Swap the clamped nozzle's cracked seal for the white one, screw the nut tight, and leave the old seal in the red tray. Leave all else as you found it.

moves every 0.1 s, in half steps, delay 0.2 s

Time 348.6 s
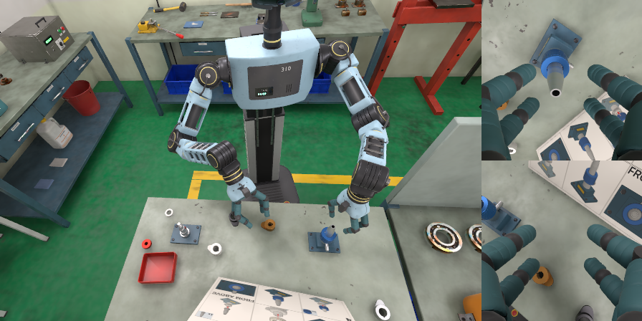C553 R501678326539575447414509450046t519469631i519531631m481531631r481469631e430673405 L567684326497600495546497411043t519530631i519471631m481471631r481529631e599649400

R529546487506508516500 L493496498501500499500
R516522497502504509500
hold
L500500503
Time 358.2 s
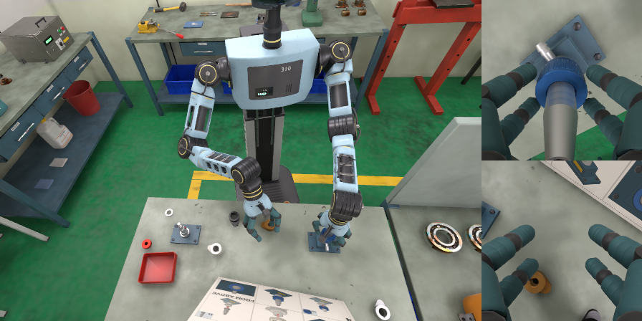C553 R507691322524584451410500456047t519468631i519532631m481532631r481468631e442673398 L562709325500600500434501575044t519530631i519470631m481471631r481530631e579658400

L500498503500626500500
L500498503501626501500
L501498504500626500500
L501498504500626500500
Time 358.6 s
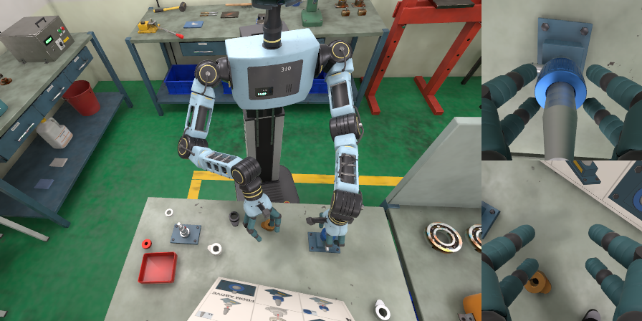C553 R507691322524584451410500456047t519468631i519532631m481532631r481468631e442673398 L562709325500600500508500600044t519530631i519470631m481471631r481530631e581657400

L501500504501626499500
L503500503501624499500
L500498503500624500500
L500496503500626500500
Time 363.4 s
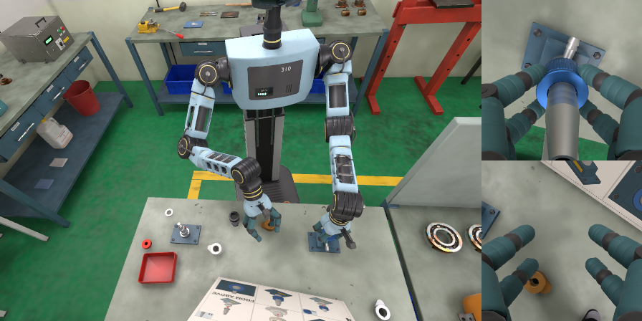C553 R507691322524584451410500457047t519468631i519532631m481532631r481468631e442673398 L562709325500600501407500463027t519521629i519479630m481479630r481522630e575658401

L501496504499412501500t500492498i500513496m500513496r500487496
L501496504499450501500t500501500i500499500m500499500r500501500
L501496504500480500500t500503500i500497500m500497500r500503500
Lt500504500i500496500m500496500r500504500
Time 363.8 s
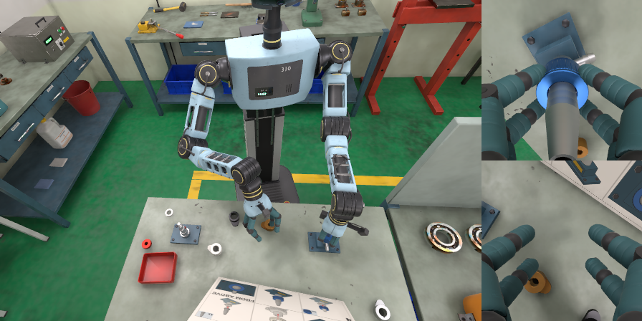C553 R507691322524584451410500457047t519468631i519532631m481532631r481468631e442673398 L562709325500600500455500411028t519522630i519478630m481479630r481522631e572659401

hold
Li500498500m500498500
Li500498500m500497500r500502500
Lt499501500i500498500m500497500r500502500
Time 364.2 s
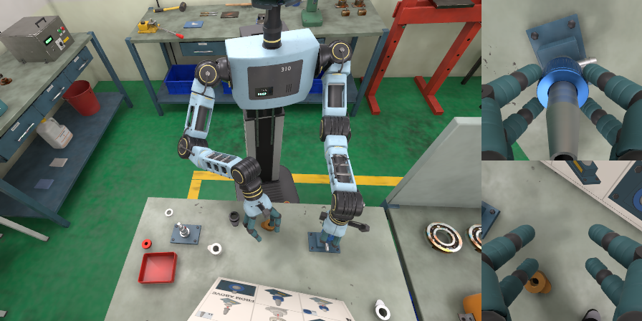C553 R507691322524584451410500456047t519468631i519532631m481532631r481468631e442673398 L562708325500600500463500407036t520526630i519474631m481475631r481526631e572659401

Lt499502501i500498500m500497500r500502500
Li500498500
L503500503t500502501
Lr500501500
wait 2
L500498503500544500500
L500498503500588500500e514494498
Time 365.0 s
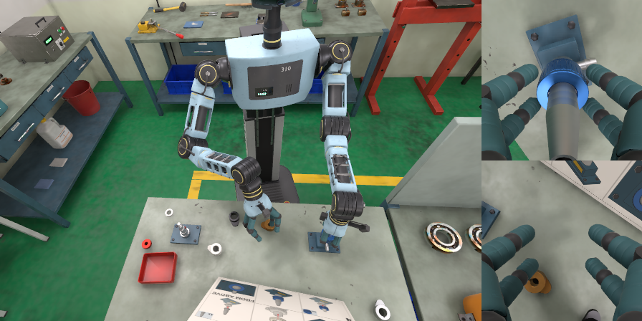C553 R507691322524584451410500456047t519468631i519532631m481532631r481468631e442673398 L562708325500600500463500407042t519529631i519471631m481471631r481529631e572659401

L501498504500618500500
L501500504500624500500
L501500504500626500500
L501500504500626500500
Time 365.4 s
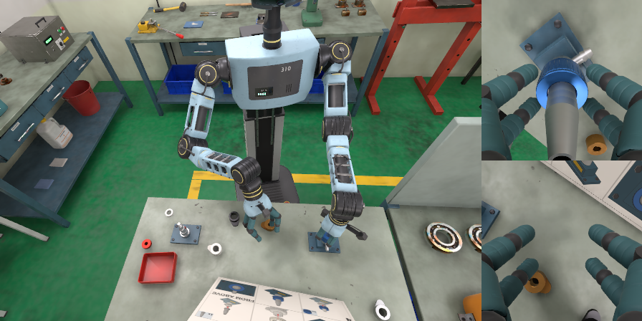C553 R507691322524584451410500456047t519468631i519532631m481532631r481468631e442673398 L562708325500600500427500431042t519529631i519471631m481471631r481529631e573658401

L501498504500626500500
L501498504500626500500
L500498503500626500500
L500498503500626500500
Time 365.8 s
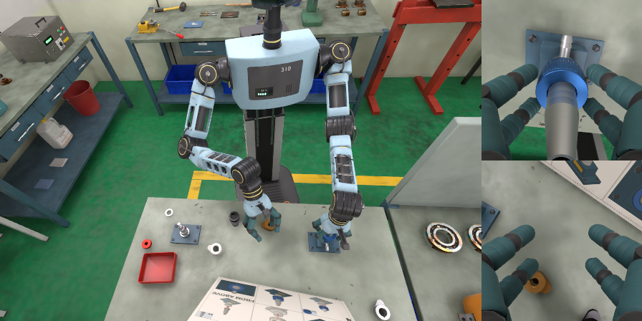C553 R507691322524584451410500456047t519468631i519532631m481532631r481468631e442673398 L562709325501600500400501505042t519529631i519471631m481471631r481529631e576658400

L503498503501626501500
L501498504501626501500
L501498504500626500500e516488494
L501498504500626500500
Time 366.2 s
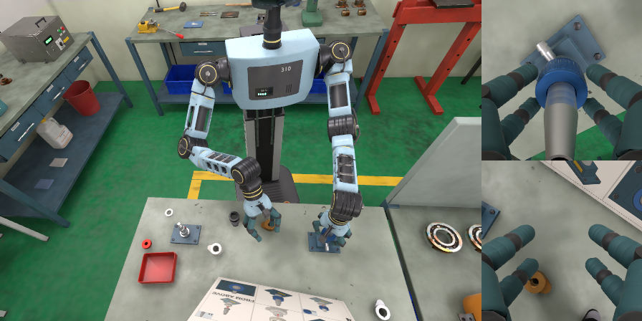C553 R507691322524584451410500456047t519468631i519532631m481532631r481468631e442673398 L562708325500600500434500575042t519529631i519471631m481471631r481529631e578658400

L501498504500626500500
L503500503501624499500
L500498503500626500500
L500498503501626499500
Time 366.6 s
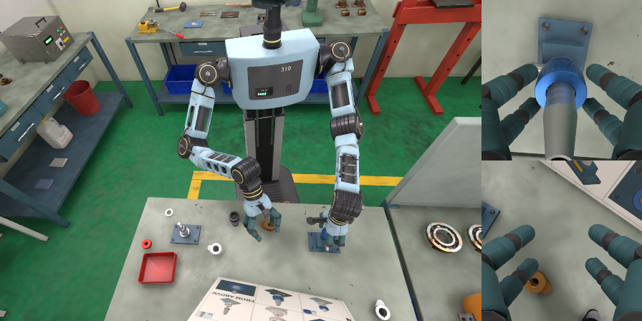C553 R507691322524584451410500456047t519468631i519532631m481532631r481468631e442673398 L562708325500600500508500600042t519529631i519471631m481471631r481529631e581657400

L501498504500626500500
L501498504500626500500
L501498504500626500500
L501498504501626499500
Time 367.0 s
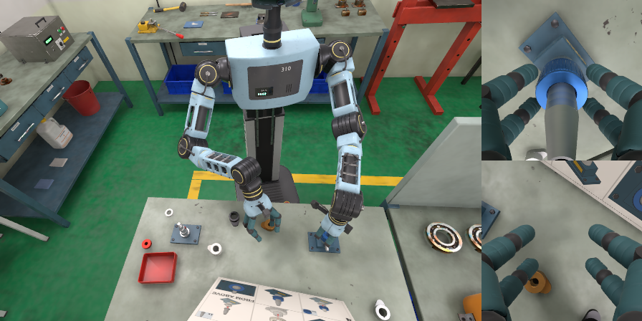C553 R507691322524584451410500457047t519468631i519532631m481532631r481468631e442673398 L562709325500600500577500564042t519529631i519471631m481471631r481529631e583655399

L501500504501626499500
L500500503501626499500
L500498503500626500500
L500496503500626500500
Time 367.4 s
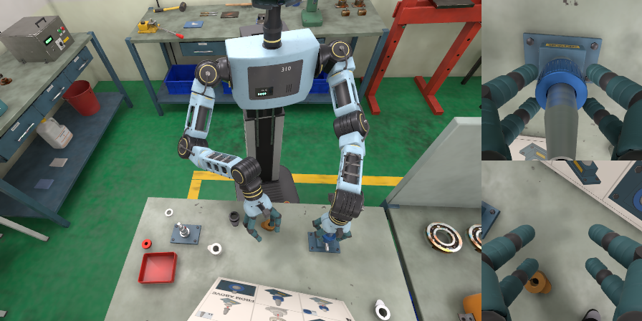C553 R507691322524584451410500457047t519468631i519532631m481532631r481468631e442673398 L562709325500600500599500489042t519529631i519471631m481471631r481529631e584654399

L501498504500626500500
L501498504500626500500
L501498504500626500500
L500498503500618500500t500495500i500504500m500504500r500495500
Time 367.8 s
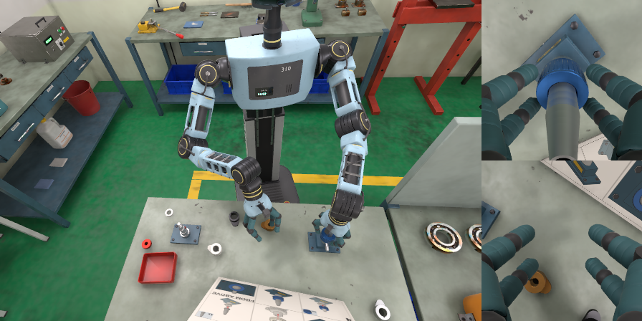C553 R507691322524584451410500456047t519468631i519532631m481532631r481468631e442673398 L562708325500600500561500421042t519529631i519471631m481471631r481529631e585653398

L500498503500586500500
L501498504500550500500t500495500i500504500m500504500
Lt500495500i500504500m500504500r500495500
Lt499500500i500504500m500504500r500500501
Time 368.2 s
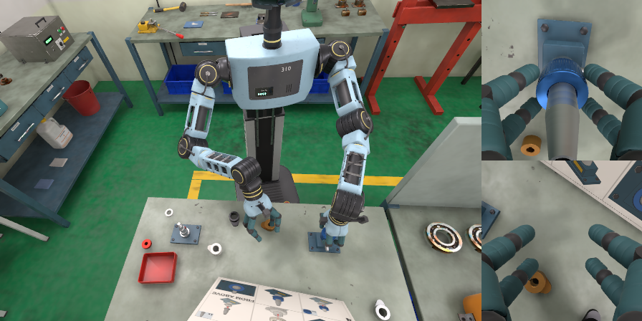C553 R507691322524584451410500457047t519468631i519532631m481532631r481468631e442673398 L562708325500600500493500400037t519526631i519473631m481473631r481526631e586651398

Li500504500m500501500
L500500506500494500500t500493498i500507498m500508498r500491497
L500500503500456500500t500479493i500525490m500526490r500470488
L500498503500414500500t500469486i500539479m500540478r500457476
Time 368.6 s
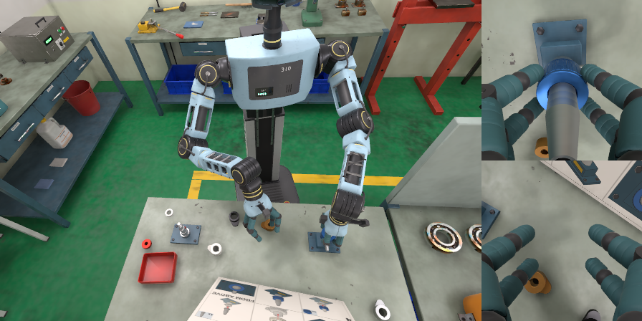C553 R507691322524584451410500456047t519468631i519532631m481532631r481468631e442673398 L562708325500600500484500401032t519524631i519476631m481476631r481526632e587651398

L501498504499384501500t500469484i500542475m500543474r500456473
L500496506497376500500t500469484i500544472m500544472r500456472e497502500
L500496506499374499500t499470484m500544471
L501496504500374500500i500543472
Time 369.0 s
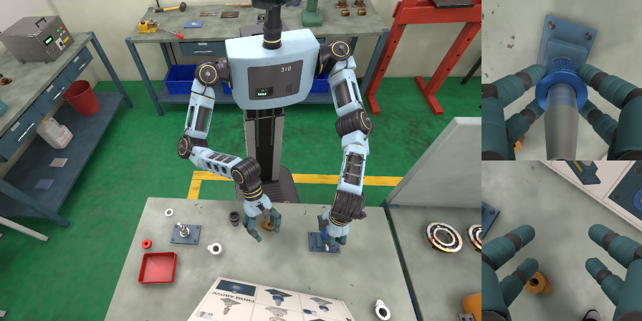C553 R507691322524584451410500457047t519468631i519532631m481532631r481468631e442673398 L562709325500600501518501402026t519521630i519478630m481478630r481522631e586652398

L501496504500374500500t498471485r500456471
L501496504500374500500
L501496504500374500500
L501496504500372500500
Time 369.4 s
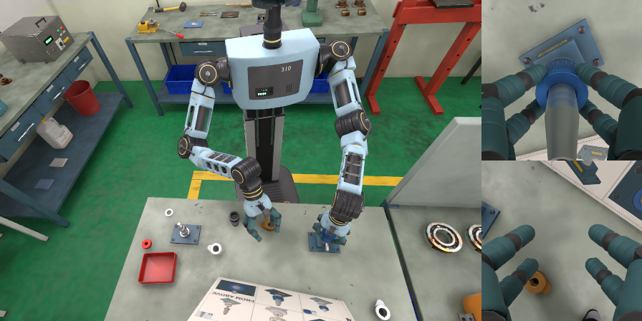C553 R507691322524584451410500457047t519468631i519532631m481532631r481468631e442672398 L562709325500600500588500453024t520519630i519479630m481478630r481522631e585653398

L501496504499372499500
L501496504499374499500
L501496504500374500500
L501496504499374501500
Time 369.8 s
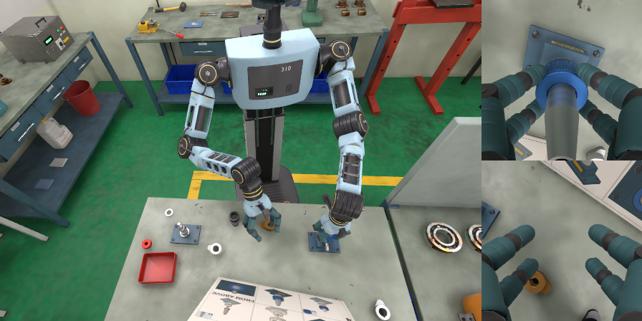C553 R507691322524584451410500457047t519468631i519532631m481532631r481468631e442672398 L562709325500600500595500531024t520519630i519479630m481478630r481522631e583654399

L501496504500374500500
L501496504500374500500
L501496504500374500500
L501496504499374501500
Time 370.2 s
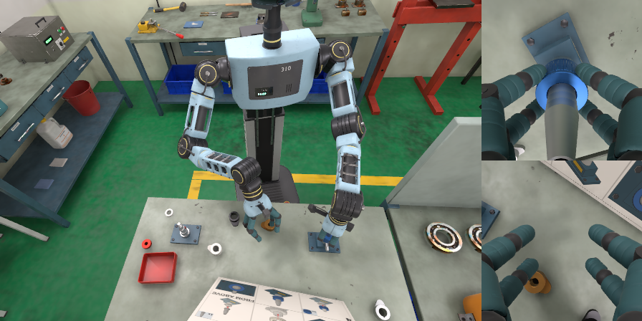C553 R507691322524584451410500457047t519468631i519532631m481532631r481468631e442672398 L562708325500600500544500590024t520519630i519479630m481478630r481522631e581656399

L503496506499374501500
L503496506499374501500e494500497
L501496504500374500500
L503496506500374500500
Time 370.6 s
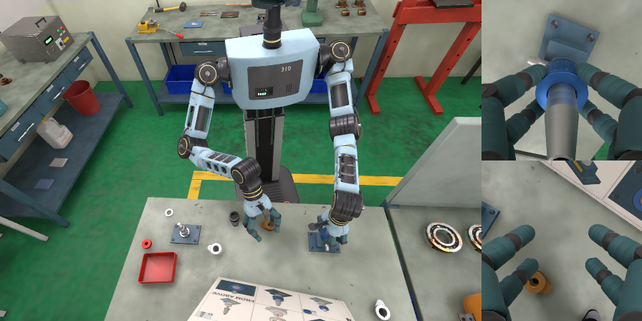C553 R507691322524584451410500457047t519468631i519532631m481532631r481468631e442672398 L562708325500600500466500594024t520519630i519479630m481478630r481522631e579657400

L503496506499374501500
L503496506499374501500t498472486i501543471m501544471r501456471
L501496504499374501500
L501496504499374501500
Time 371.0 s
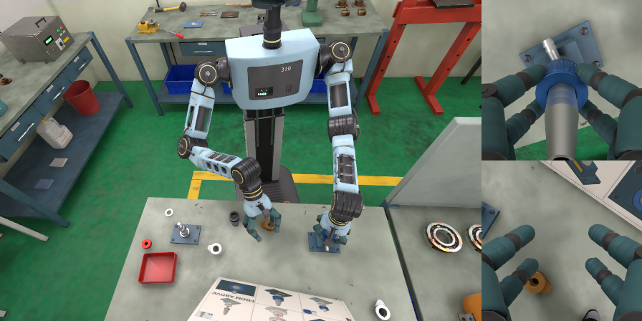C553 R507691322524584451410500457047t519468631i519532631m481532631r481468631e442673398 L562708325500600500409500541024t520519630i519479630m481478630r481522631e578658400

L501496504499372501500
L501496504500372500500
L501496504500374500500
L501496504499382499500t499478491i501534481m501536481r501464481
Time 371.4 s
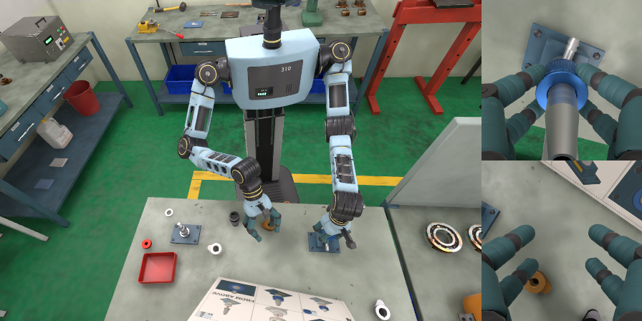C553 R507691322524584451410500457047t519468631i519532631m481532631r481468631e442673398 L562708325500600500407500463024t520519630i519479630m481479630r481522631e575658401

L501496504497412500500t499492498i500513496m500513496r500487496
L501496504497450500500t500501500i500499500m500499500r500501500
L501496504500480500500t500503500i500497500m500497500r500503500
L501498504500494500500t500504500i500496500m500495500r500504500
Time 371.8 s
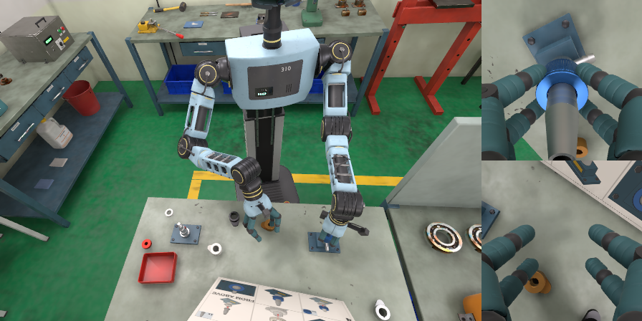C553 R507691322524584451410500456047t519468631i519532631m481532631r481468631e442673398 L562708325500600500455500410025t521520630i519479630m481478630r481522631e572658401

Lt499506500i500494500m500494500r500505500
Lt499507500i500493500m500494500r500505500
L501498504t498505500i500496500m500497500r500503500
L501498504500508500500r500501500
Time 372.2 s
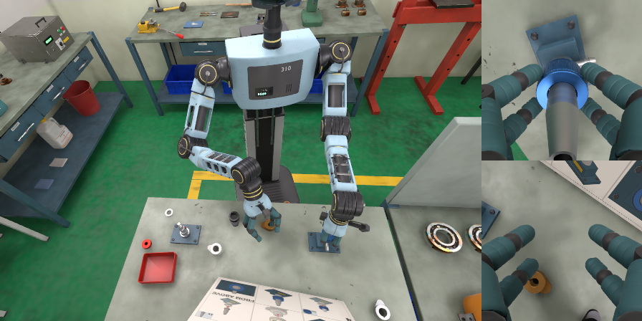C553 R507691322524584451410500456047t519468631i519532631m481532631r481468631e442673398 L562708325500600500464500407035t520525630i519474631m481473631r481527631e572659401

L501498504500544500500t499500501
L500498503500586500500
L500498503500616500500
L501498504500624500500
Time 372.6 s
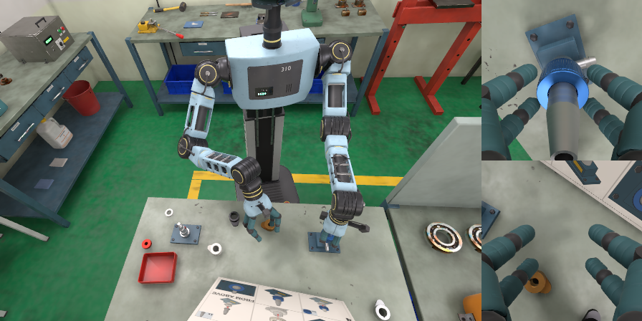C553 R507691322524584451410500456047t519468631i519532631m481532631r481468631e442673398 L562708325500600500456500410044t519530630i519470630m481470631r481530631e572659401

L501498504500626500500i500500501e522492494
L503500503500626500500
L501500504500626500500
L501498504500626500500
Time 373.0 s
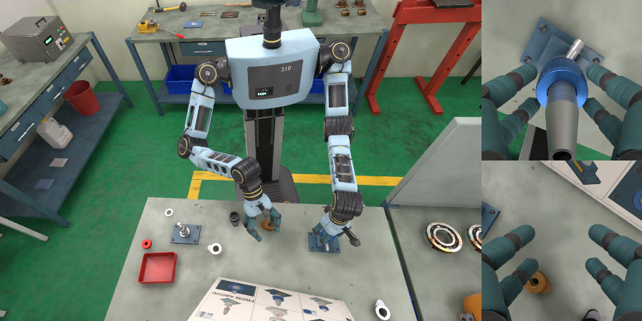C553 R507691322524584451410500456047t519468631i519532631m481532631r481468631e442673398 L562708325500600500406500465043t519530631i519470631m481470631r481530631e575658401

L500498503500626500500
L500498503500626500500
L500498503500626500500
L501498504500626500500
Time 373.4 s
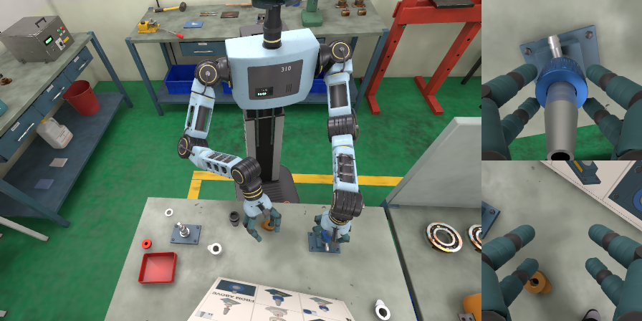C553 R507691322524584451410500456047t519468631i519532631m481532631r481468631e442673398 L562708325500600500410500543043t519530631i519470631m481470631r481530631e578658400

L503498503500626500500
L501498504501626499500
L501498504501626499500
L501498504501626499500
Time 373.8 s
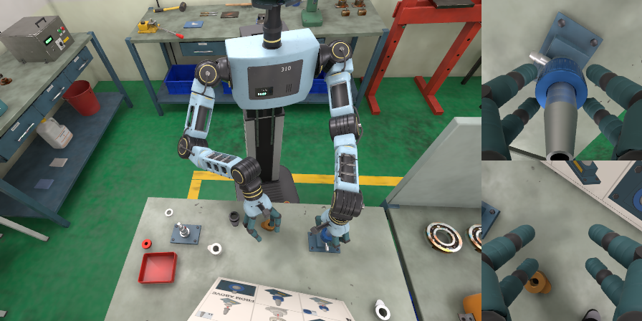C553 R507691322524584451410500456047t519468631i519532631m481532631r481468631e442673398 L562708325500600500469500595043t519530631i519470631m481470631r481530631e580657400

L501498504501626501500
L501500504501626501500
L501500504500626500500
L500498503500626500500
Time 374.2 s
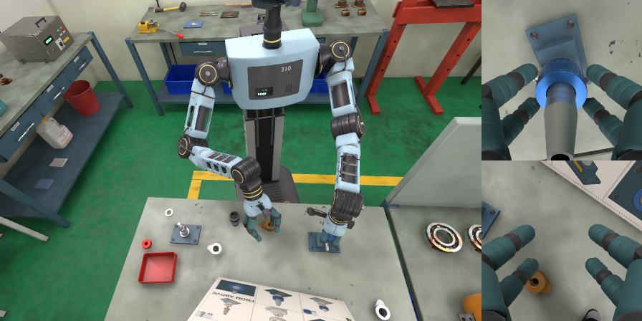C553 R507691322524584451410500456047t519468631i519532631m481532631r481468631e442673398 L562708325500600500546500589043t519530631i519470631m481470631r481530631e582656399

L500498503500626500500
L501498504501626499500
L501498504501626499500
L501498504500626500500
